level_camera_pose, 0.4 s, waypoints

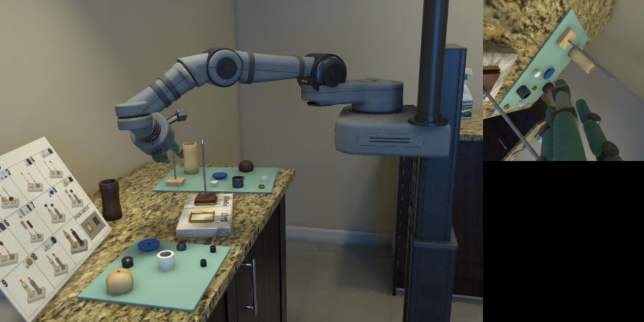R -214 339 1317, 14 53 83, -97 -12 23, 34. Base. Camera 512, -1 27 96, 100 4 0
R447585579514553583403488523034 B500500500

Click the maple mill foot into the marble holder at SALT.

R436578597513584552409488541034
